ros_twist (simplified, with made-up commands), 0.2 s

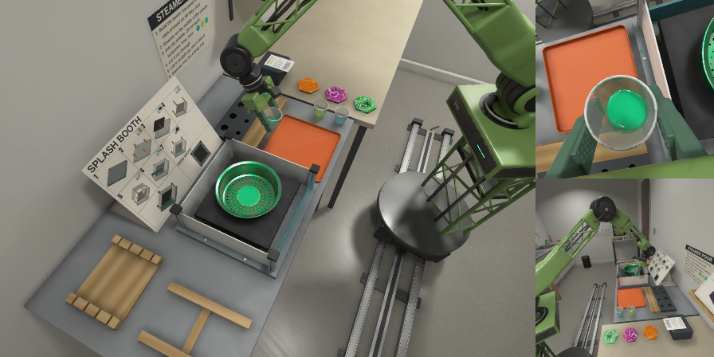R 846 28 200, -42 23 -88, 48 88 0, 53. Base. Camera 916 703 938, -4 -53 -84, -100 5 2

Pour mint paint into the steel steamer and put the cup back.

twist: {linear: {x: -0.115, y: -0.206, z: -0.014}, angular: {x: 0.05, y: 0.10, z: 0.00}}
gripper: {position: 0.044}
cmd_vel: {linear: {x: 0.000, y: 0.000}, angular: {z: 0.00}}
